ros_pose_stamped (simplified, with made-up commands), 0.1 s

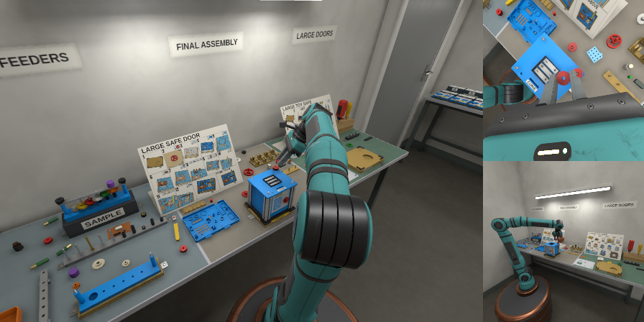R 360 -277 220, 36 37 -86, 71 -71 0, 24. Base. Camera -89 423 771, 57 -60 -56, -72 -69 1
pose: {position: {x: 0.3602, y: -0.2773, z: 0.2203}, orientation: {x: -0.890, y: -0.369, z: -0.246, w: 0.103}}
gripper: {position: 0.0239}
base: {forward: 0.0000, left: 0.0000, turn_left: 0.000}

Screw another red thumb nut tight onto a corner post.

pose: {position: {x: 0.3596, y: -0.2770, z: 0.2206}, orientation: {x: -0.890, y: -0.369, z: -0.246, w: 0.103}}
gripper: {position: 0.0004}
base: {forward: 0.0016, left: 0.0096, turn_left: 0.000}
